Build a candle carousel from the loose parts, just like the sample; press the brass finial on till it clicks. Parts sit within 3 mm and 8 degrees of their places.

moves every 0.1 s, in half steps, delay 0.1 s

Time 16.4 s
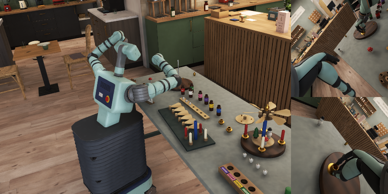C527 R532713755500600499586500551005t513528604i518554605m504538603e538689676 L460675804500600500402500479080t513510603i518411604m503410605e376668786

hold
R500496496
hold
hold
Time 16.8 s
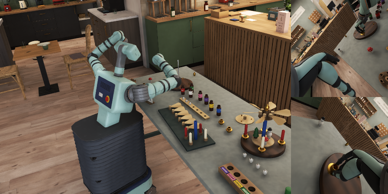C527 R532713755500600500585501552005t513528604i518554605m504538603e539689676 L460675804500600500402500479080t513510603i518411604m503410605e376668786

hold
Rt504511496i499488496
hold
R499496497
hold
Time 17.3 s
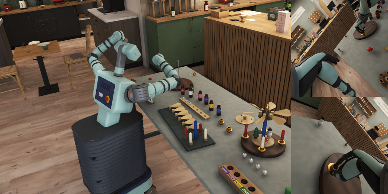C527 R532713755500600500586500552005t514528604i518554605m504538603e539689676 L460675804500600500402500479080t513510603i518411604m503410605e376668786

hold
hold
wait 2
R501496494
R505496492502500501500
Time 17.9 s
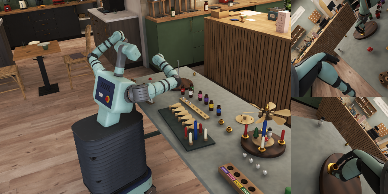C527 R532713755500600500585500552005t514528604i518554605m504538603e539689675 L460675804500600500402500479080t513510603i518411604m503410605e376668786

R506498490
R504502490501500503500
R500506496
R499508497
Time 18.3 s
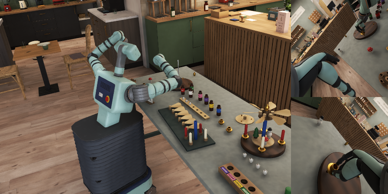C527 R534714754498600500585501552005t514528604i518554605m504538603e540691674 L460675804500600500402500479080t513510603i518411604m503410605e376668786

R498508496t501511497
R498506496
R499506497
R499506497
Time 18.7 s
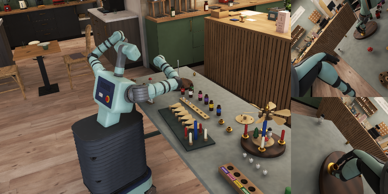C527 R534716754498600500585501552006t514528604i518554605m504538603e540692674 L460675804500600500402500479080t513510603i518411604m503410605e376668786

hold
R498500496
hold
hold
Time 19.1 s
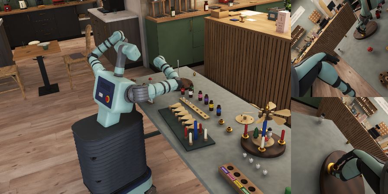C527 R534717754498600500586501552006t513528604i518554605m504538603e540693674 L460675804500600500402500479080t513510603i518411604m503410605e376668786

Rt502508498i499492498
Rt501502499i500498499
Rt500499500i500501500m500501500
Rt500499500i500501500m500502500
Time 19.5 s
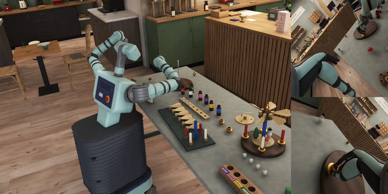C527 R534717754498600500586501552007t514527604i518555605m504538603e540693674 L460675804500600500402500479080t513510603i518411604m503410605e376668786

Rt500498500i500502500m500503500
Rt500498500i500502500m500503500
Rt500494500i500506500m500509501
Rt500494500m500517502
